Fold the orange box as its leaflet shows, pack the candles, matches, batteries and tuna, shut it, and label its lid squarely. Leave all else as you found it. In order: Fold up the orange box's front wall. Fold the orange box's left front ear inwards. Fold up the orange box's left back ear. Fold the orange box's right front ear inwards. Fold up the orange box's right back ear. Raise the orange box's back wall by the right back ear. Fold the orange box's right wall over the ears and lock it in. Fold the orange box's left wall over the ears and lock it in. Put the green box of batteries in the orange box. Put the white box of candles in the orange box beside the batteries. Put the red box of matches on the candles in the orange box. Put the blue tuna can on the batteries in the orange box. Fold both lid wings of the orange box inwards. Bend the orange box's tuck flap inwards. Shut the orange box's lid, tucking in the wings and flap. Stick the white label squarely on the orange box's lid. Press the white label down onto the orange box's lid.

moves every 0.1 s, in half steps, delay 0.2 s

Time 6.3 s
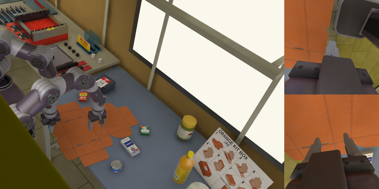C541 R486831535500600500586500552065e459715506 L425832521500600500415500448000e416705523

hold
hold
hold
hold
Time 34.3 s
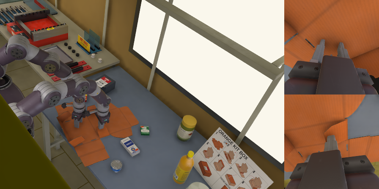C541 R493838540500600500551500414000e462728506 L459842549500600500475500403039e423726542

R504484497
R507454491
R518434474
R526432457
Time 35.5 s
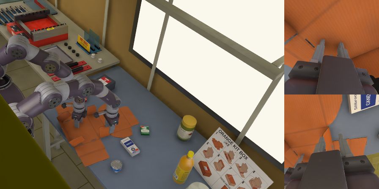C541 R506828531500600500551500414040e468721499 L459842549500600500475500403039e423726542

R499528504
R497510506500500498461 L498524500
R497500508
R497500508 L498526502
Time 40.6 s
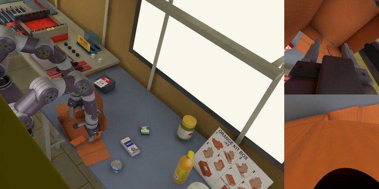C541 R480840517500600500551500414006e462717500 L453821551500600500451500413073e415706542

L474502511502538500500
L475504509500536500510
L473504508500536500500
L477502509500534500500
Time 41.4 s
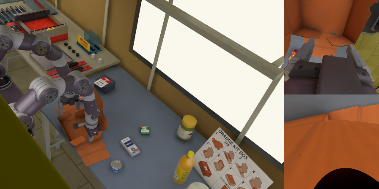C541 R480840517500600500551500414006e462717500 L444822555500600500415499447094e411704545

hold
hold
L498498498
L496498497
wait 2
R498502500500500502490 L502502500500498498500
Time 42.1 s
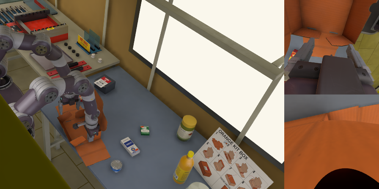C541 R480840517500600500551500414006e462717500 L443822555500600500415499447094e411704545

L508506503
R498504498 L513506506500498500500
L517508510
L520508515
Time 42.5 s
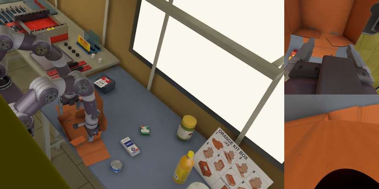C541 R480840517500600500551500414006e462717500 L444823555500600500416500446094e411704545

R496504499 L524510515
L522516513
L517518510502500498490
L507518505
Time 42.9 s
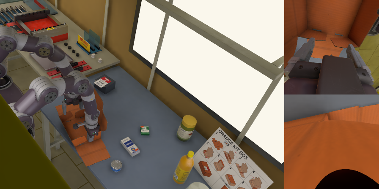C541 R480840517500600500551500414006e462717499 L449824558500600499416499446094e414708547

L500516500500500498486
L496514497
R498502498500500502534
R491502493
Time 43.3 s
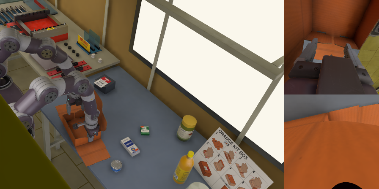C541 R480840517500600500551500414006e462717500 L452826560500600500416500446078e416710548

R483500494 L492512497
R476494511
R476484529 L492512497500500502500
R485450524
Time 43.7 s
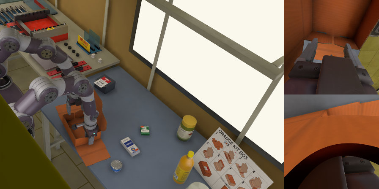C541 R478841516500600500551500414040e461717500 L452826560501600500416501446077e416710548

R495420505500498500495
R511422479
R526446457500500500491
R541482437
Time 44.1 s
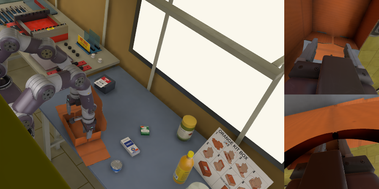C541 R475831520500600500552500415035e457708501 L452826560501600500416501446077e416711548

R549514422498500500491
R552526416
R552528416498500500492
R552528416
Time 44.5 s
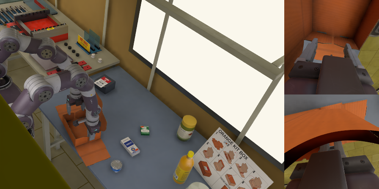C541 R483826508500600501552501415017e462703491 L452826560501600500416501446077e416711548

R551530418498498500492
R549536422
R542542429
R526546455
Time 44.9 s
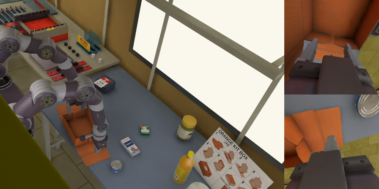C541 R494832490499600500553501415000e472709479 L452826560501600500416501446077e416711548

R510546483
R500534498
R498520500500500498500
R500510500
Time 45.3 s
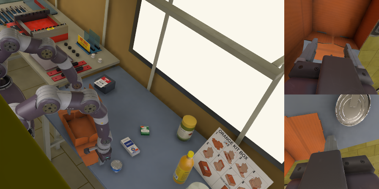C541 R500842480499600500553501415000e478719472 L452826560501600500416501446077e416710548

hold
hold
hold
hold
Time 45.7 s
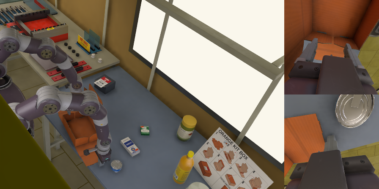C541 R500844480499600500553500415000e478720472 L452826560501600500416501446077e416711548

R495508507
R492506515
R487506522
R487504524
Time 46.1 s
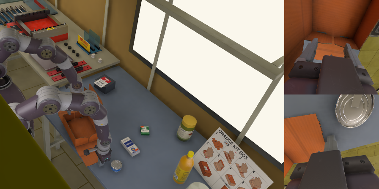C541 R500844480499600500553500415000e478720473 L452826560501600500416501446077e416711548

R490504517
hold
hold
R495498505
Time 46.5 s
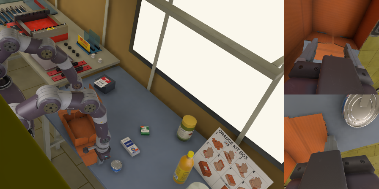C541 R498844483500600499553500415000e477720475 L452826560501600500416501446077e416711548

R495492505
R493480505
R493470507
R490462511
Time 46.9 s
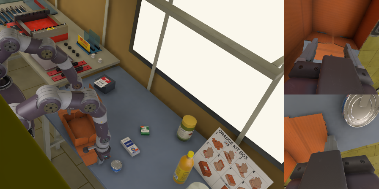C541 R498843483500600500553500415000e477719475 L452826560501600501416501446077e416711548

R488454517
R483444522
R480436528
R475436535502500502500
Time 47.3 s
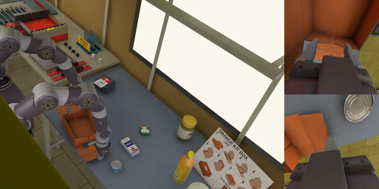C541 R497834485500600500553500415000e475712476 L452826560501600501416501446077e416711548

R470438542506500503500
R465444552511500506500
R462454556515500510528
R467470548518500515500
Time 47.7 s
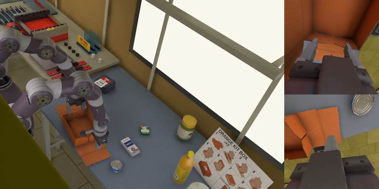C541 R492820493499600502553502415000e468700479 L452826560501600500416501446077e416711548

R472486543522500515540
R475502539524500515529
R475516539526500516533
R474528541524500513500
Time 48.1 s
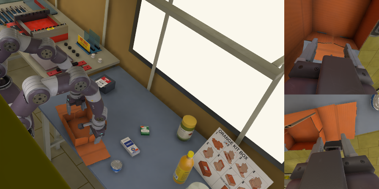C541 R486815503490598516552519416057e464695479 L452826560501600500416501446077e416711548

R474538543521500511500
R470540546513500508500
R467536550506500503471
R472526545 L492504497
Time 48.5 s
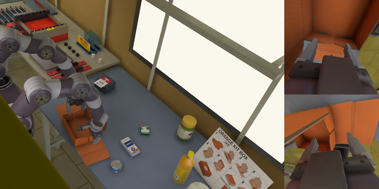C541 R480823512481593531549536421085e466704480 L452826560501600500416501446077e416711548

R479520534498500498486 L492498497
R488520517489500492500
R494526503480500487492
R499528496474500482500 L496500497
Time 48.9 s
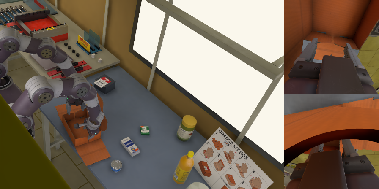C541 R475829520481594529549535420054e464710486 L452826560500600500416500446079e416710548

R503528492470500480497
R505524495470500480500 L496500499
R503520496474500482500
R499520496474500482500 L496502497
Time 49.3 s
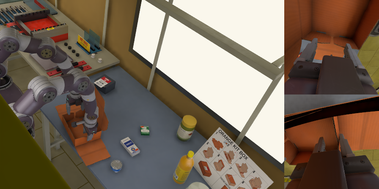C541 R476835519494599509552511416043e462711496 L452826560500600500416500446079e416710548

R501524492470502480500 L498506498
R507518491478502483484 L496508497
R510504489493500495500 L496510497
R508496489506500503486 L496512497
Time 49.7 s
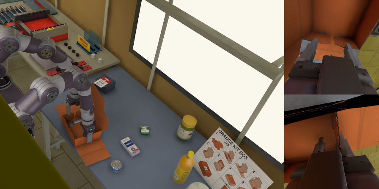C541 R476840518506599489552487416030e458716507 L452826560501600500416501446078e416710548

R503496492511500506500
R501496496511500508487
R502496498511500508500
R503498496507500505500
